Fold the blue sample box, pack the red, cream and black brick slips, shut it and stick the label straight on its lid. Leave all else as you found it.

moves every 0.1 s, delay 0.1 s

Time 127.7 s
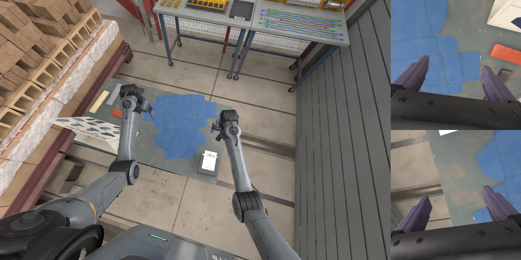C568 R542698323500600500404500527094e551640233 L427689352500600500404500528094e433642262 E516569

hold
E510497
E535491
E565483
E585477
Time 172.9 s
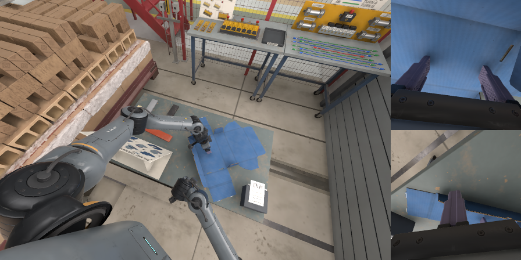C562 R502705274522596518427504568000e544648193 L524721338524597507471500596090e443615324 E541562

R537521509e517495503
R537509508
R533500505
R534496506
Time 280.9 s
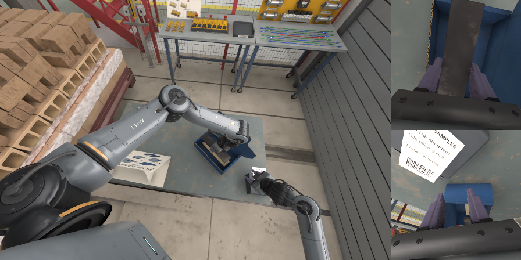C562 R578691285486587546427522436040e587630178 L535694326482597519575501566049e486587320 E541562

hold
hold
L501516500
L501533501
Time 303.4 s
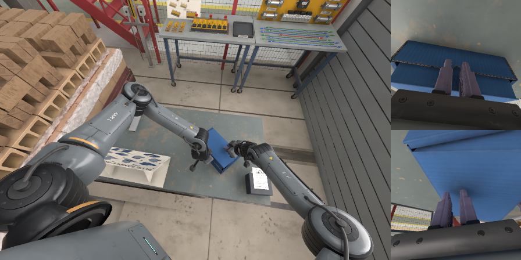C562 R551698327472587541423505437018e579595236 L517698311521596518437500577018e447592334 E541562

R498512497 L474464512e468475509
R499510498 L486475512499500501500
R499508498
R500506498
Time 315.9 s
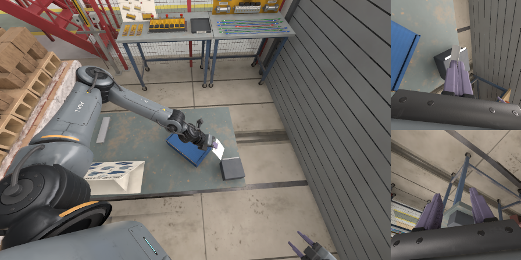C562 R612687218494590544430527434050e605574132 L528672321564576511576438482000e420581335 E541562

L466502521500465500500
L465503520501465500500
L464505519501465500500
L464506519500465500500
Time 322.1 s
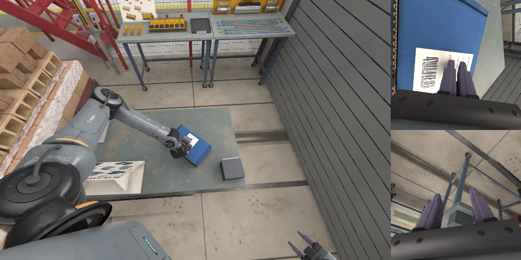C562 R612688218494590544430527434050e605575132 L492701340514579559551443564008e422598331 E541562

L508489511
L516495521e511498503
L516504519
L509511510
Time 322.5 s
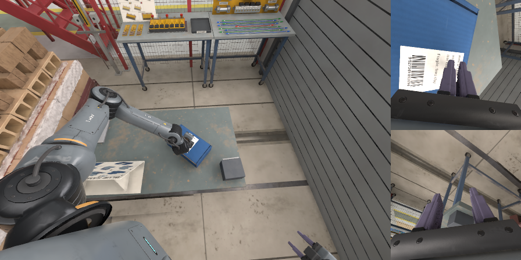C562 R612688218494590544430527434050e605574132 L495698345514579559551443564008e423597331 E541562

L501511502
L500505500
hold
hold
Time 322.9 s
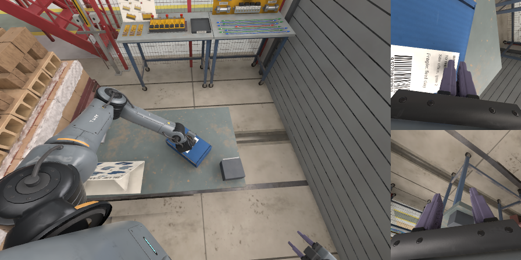C562 R612688218494590544430527434050e605574132 L498700348514579559551443564008e426598331 E541562

L494484502500500500540
L486465505500500500540
L473463511501500500540
L462472514500500500540
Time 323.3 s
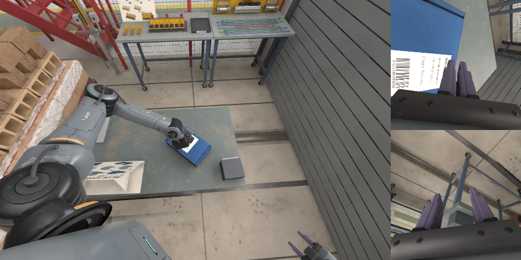C562 R612687218494590544430527434050e605574132 L494691350515579560551442564008e420595332 E541562

L457478515500500500540e455471492
L459481515
L475488509
L491497502
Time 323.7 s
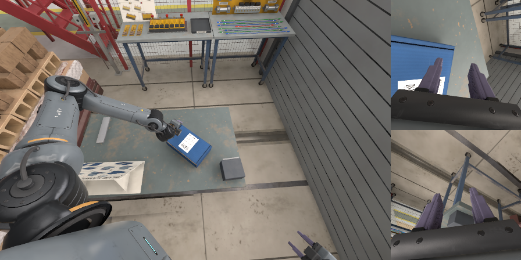C562 R612688218494590544430527434050e605574132 L475681356514579560551442564048e399582327 E541562

hold
hold
hold
hold
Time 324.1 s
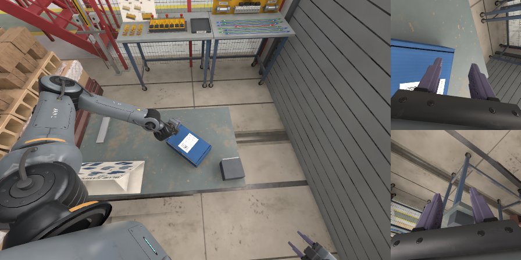C562 R612687218494590544430527434050e605574132 L475681356515579560551442564049e398582327 E541562

hold
hold
hold
hold
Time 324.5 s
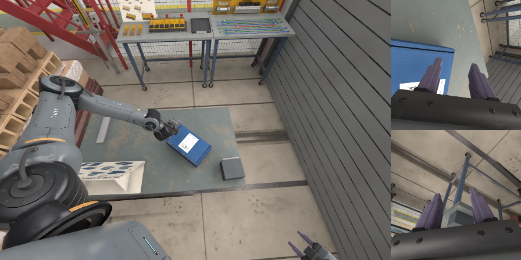C562 R612687218494590544430527434050e605574132 L475681356514579560551442564049e399582327 E541562

hold
hold
hold
hold
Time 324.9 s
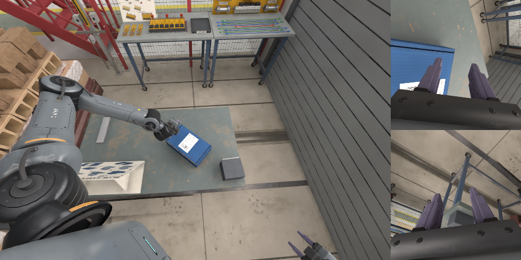C562 R612687218494590544430527434050e605574132 L475681356514579560551442564049e399582327 E541562

done
